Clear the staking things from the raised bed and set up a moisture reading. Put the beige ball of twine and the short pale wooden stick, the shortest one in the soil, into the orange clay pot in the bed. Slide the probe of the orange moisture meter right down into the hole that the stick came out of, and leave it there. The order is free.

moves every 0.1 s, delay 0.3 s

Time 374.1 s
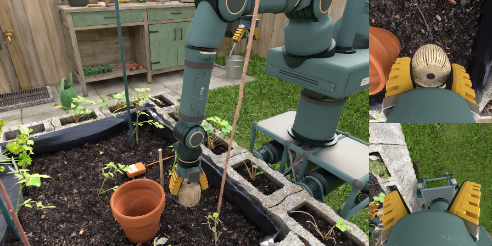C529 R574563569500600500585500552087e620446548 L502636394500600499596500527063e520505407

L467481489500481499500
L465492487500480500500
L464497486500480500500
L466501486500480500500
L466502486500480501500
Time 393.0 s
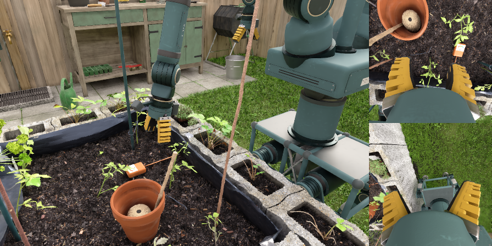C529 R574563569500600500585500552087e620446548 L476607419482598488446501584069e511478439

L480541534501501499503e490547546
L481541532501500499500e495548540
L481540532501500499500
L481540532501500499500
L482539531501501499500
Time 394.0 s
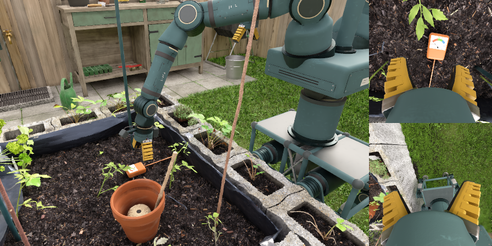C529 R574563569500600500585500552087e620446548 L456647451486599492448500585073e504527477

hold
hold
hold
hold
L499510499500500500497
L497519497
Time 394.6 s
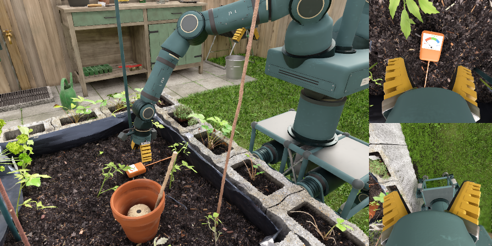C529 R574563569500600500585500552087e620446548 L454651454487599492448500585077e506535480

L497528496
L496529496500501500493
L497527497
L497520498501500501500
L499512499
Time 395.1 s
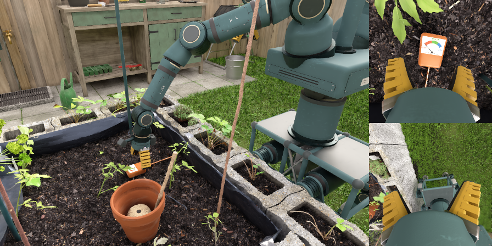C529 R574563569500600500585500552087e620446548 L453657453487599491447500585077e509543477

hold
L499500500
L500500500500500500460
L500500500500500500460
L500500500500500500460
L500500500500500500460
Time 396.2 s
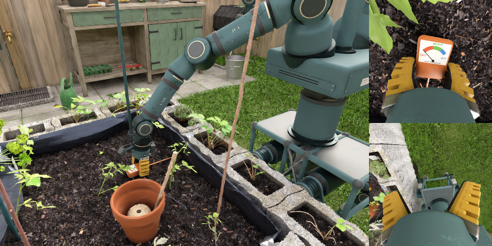C529 R574563569500600500585500552087e620446548 L453666452487599492448500585053e513555472

hold
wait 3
R495503496499496502500 L499492502
R490506491498492505494 L498483505
R485509486497488508500 L496472512
R482511484496485509490 L496467516500500501500
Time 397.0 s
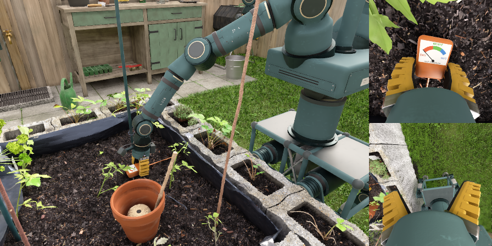C529 R574563569500600500585500552087e620446548 L453666452487599492448500585053e513555472

R480512482496483510500 L495461516501501504500e488453521
R479513482496483511495 L497459512501502506500
R479513481496483511500 L499457508502503508500
R479512482496484511495 L501458505503503509500
R481511483496485510500 L502462504503503508500
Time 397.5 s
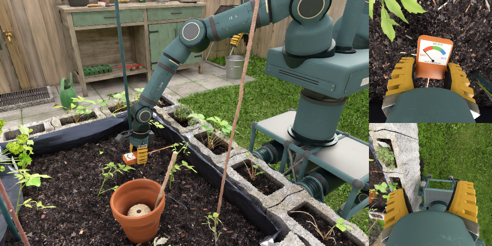C529 R566567562488599493571513569078e620450554 L451653457484598493448498586053e508539480

R484510484496486509500 L502466503502503507500
R484510485496486509494 L502466504502503507500
R483510484496486509500 L501463505503503509500e504468431
R482511483496485509495 L501460507503504510500e509473437
R480512483496484510500 L505459510504504511500e513475445
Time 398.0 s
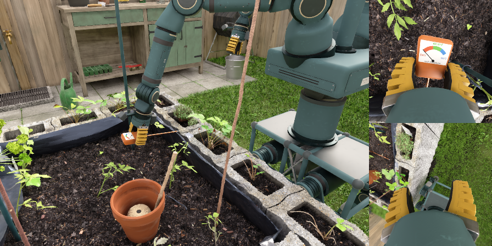C529 R556573552475595481546529584069e619459564 L451633460469595497454488588053e502510466

R480513483496484511494 L509460511504504512500
R480513481496483511500 L513461513504505514500
R480512481496483511495 L517464515504505514500
R479512481496483510500 L521468517505505514500
R479513481495484510494 L525471519505505514500
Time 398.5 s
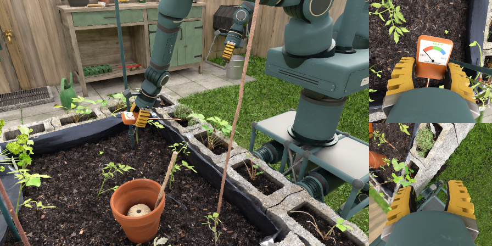C529 R547579544467588466516541590057e618474574 L453612464453588504462476590053e507495436

R479513481495484511500 L528475521505505514500
R480513482496484511494 L530479522504505514500e507506482
R480513481496483511500 L533481522504505514500
R480512481496483510494 L534484522504504513500
R480513482496483511500 L534485523505504513500
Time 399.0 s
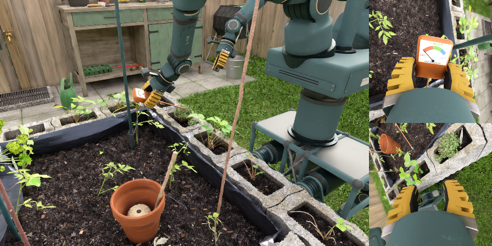C529 R536586534464578449481547586048e616495581 L464595473433573514478463590053e514489422

R480513482496483511495 L533486523505505513500e497520498
R480512481496484510500 L532487521504505513500e496522499
R479512481496484510495 L531487520503504512500e495523502
R482511484496485509500 L524491515502503509500
R485510486496487508497 L518494511502502507500
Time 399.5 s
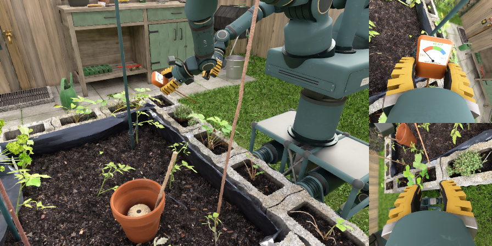C529 R526592524469567433448546571036e612519580 L480585485419553524496453588053e515495418

R490506490498492506500 L511496507
R494504493499495504500 L506498505501501502500
L503499503
R499501499
hold
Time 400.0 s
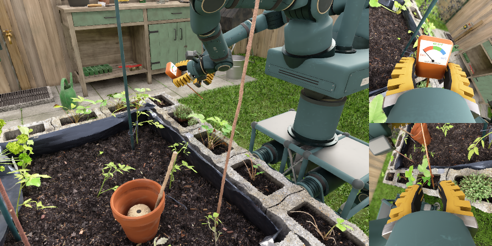C529 R518597516477559422426541553032e605535569 L492580492413540530507450586053e513503419

hold
R498505494500500500495
R496509487500500500491
R495513482
R494514482499501500491
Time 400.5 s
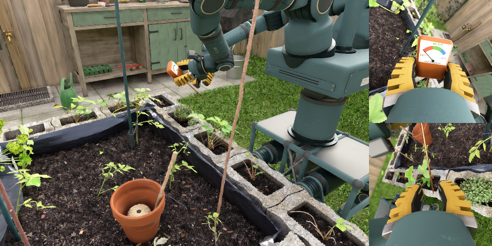C529 R517598515478558422424540551032e604536568 L492580493413539531509450586053e512504420

R494513483
R495510486
R498506492
hold
hold
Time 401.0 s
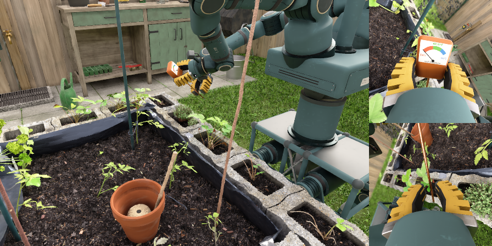C529 R514604507477557421425541551022e601541562 L492580493413539531508450586053e512504420

R500500501500500500478
hold
hold
hold
hold
hold
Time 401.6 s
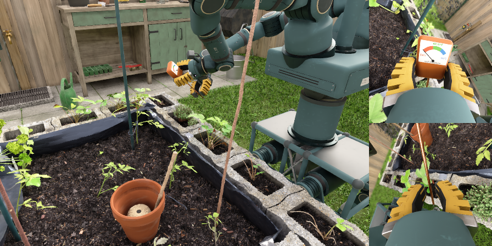C529 R514605505477557421425541551018e600542560 L492580493413539531508450586053e512504420

hold
hold
L500500500500500500524
hold
hold
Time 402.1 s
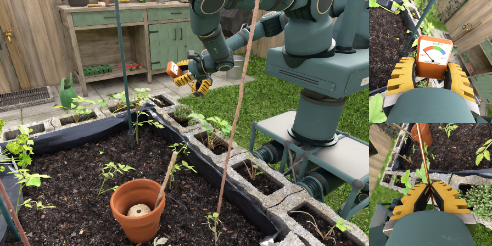C529 R514605506477557421425541551002e600542560 L492580493413539531509450586053e512504420

hold
hold
hold
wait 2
L500499500500501498500
L499498499499503494500
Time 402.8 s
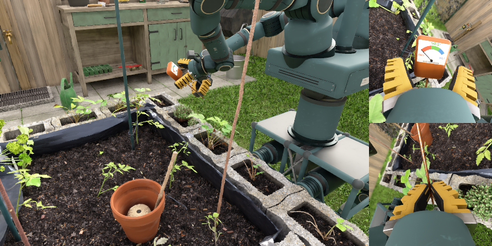C529 R514605505477557421425541551001e600542560 L492580493413539531509450586079e512504420

L498496498499506490500
L497494497498509486500
L497493497498510484500
L497493496497510483500
L496493496498510482500
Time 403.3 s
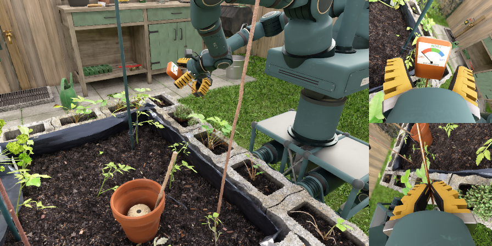C529 R514605505477557421425541551001e600542560 L492580492416543533508450586079e514497419

L496493496498510482500
L497493497498510482500
L497494498497511483500
L496495497497511482500
L496496498498511482500
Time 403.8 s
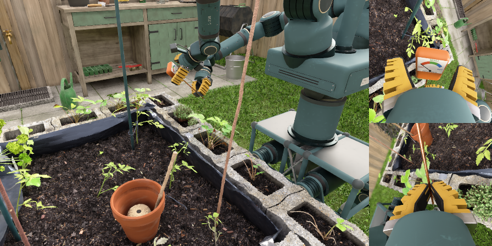C529 R514605505477557421425541551001e600542560 L490576490442568545509450586079e521474419

L496496498498510482500
L496495498498510482500
L496495498497510482500
L496496498498510483500
L496497499498510482500
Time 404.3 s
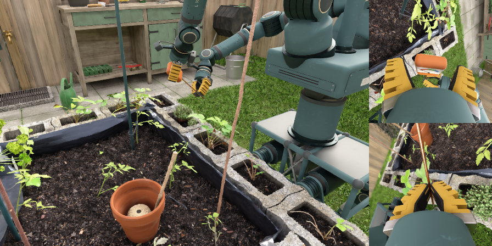C529 R514605505477557421425541551001e600542560 L488573489474583550509451586079e525464423

L496498499498510482500
L496498500497511482500
L497498500497510482500
L497498500498510482500
L498499499498510483500
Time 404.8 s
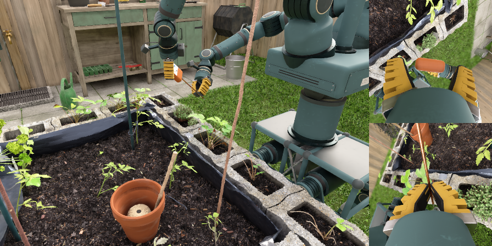C529 R514605505477557421425541551001e600542560 L486571488510587549509451586079e522464429

L498500499498510483500
L498500500498510483500
L498500501498509485500
L498500501498507488500
L499499500499504492500
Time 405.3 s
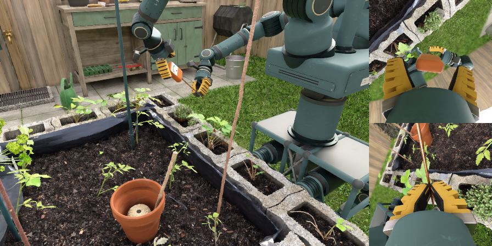C529 R514605505477557421425541551001e600542560 L484570488544580541509451587079e515473435

hold
hold
hold
L504505502500500500495
L507510503501500500491
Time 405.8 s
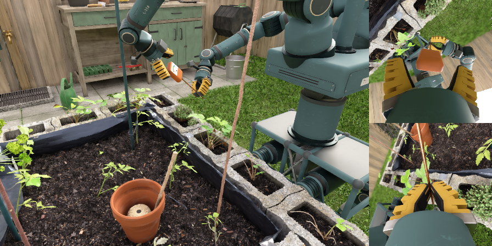C529 R514605505477557421425541551001e600542560 L483570488562571534509451587079e510482439

L508511503
L507509502
L504505502500499499500
L502503501
L500500500500500500500
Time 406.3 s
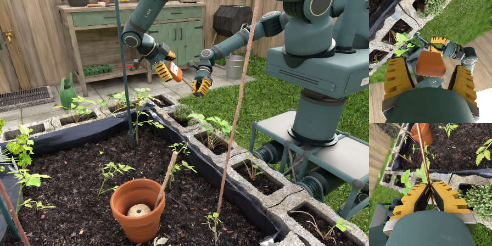C529 R514605505477557421425541551001e600542560 L485573489562571535509450586071e509483439

L500500500500500500460
L500500500500500500460
L500500500500500500460
L500500500500500500490
L500499500500500500490
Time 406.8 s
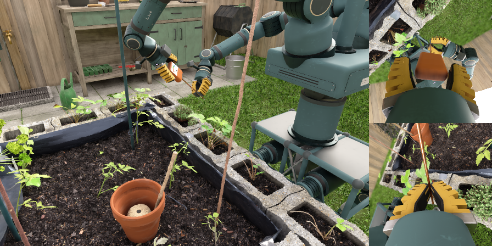C529 R514605505477557421425541551001e600542560 L487575489562570535508450586059e509483439

L500500500500500500490
hold
R500500500
hold
hold
hold
R500500500500500500529
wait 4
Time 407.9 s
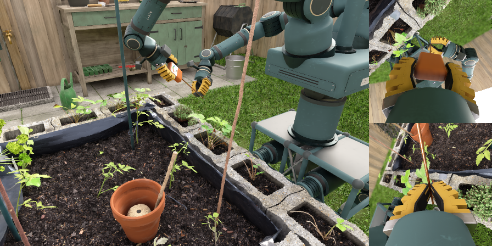C529 R514605505477557421425541551001e600542560 L487575489562570535508450586054e509483439

hold
R501497504
R503492511
R507485521
R510479528
